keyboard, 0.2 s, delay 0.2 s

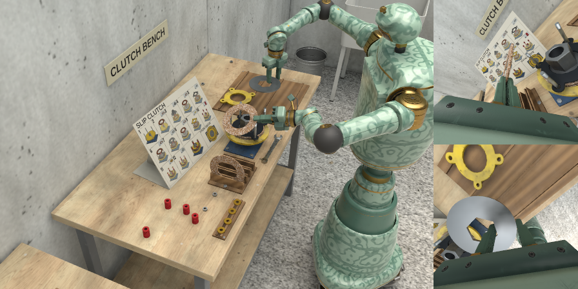R 253 1082 1804, 1 100 0, 82 0 58, 43. L 152 1055 1451, -93 22 28, 31 88 35, 3. Base. Camera 1273, 0 63 78, 100 1 0

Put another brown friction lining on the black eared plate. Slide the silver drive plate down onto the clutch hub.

R> x10 L> d10 f9 w27 k5 e2 j6 x3
